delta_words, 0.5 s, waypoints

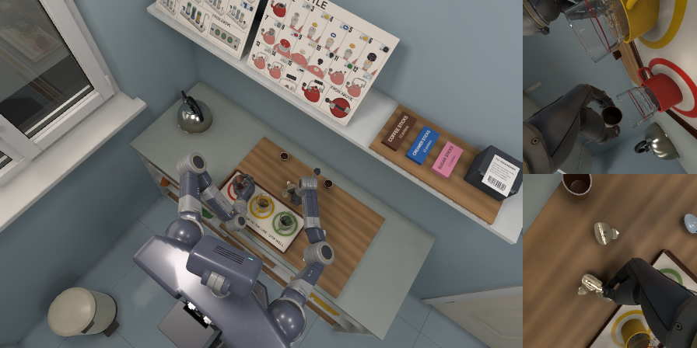R 226 1488 599, -56 70 44, 56 71 -43, 0, tips 14 43 125, 17 54 126, 6 45 63, -10 43 56, -22 42 51. L -24 1386 615, -45 21 87, -89 -3 -45, 31, tips 14 -22 124, 23 -68 126, 6 -68 125, -10 -43 56, -22 -41 51. Base. Camera 2347, 5 91 42, 100 -5 0

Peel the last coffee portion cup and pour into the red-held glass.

R right 3 up 6 near 3 tipaway 0 open 16t501484499i498513499m500500509r500498508l501498507 L left 7 down 1 away 17 tipnear 12 ccw 10 tipright 29 close 15t503476494i499512497m500511496r500500500l500500500 B500500500
